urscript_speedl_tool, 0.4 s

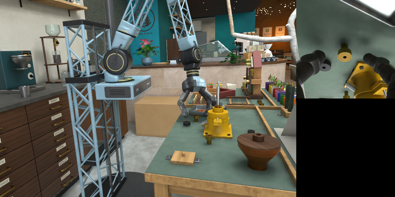R 213 305 1017, 1 95 -31, 99 -5 -10, 70, tips 0 -50 176, 30 122 160, 0 44 178, -30 124 157. Camera 349, -1 21 98, 100 6 0

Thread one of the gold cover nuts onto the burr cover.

speedl(in_tool([0.003, 0.000, 0.011, 0.00, 0.00, 0.00]), a=5)
rq_move(183)
set_thumb([0.000, 0.034, 0.000])
set_index([0.000, 0.000, 0.000])
set_middle([0.000, -0.017, 0.000])
set_ring([0.000, 0.000, 0.000])
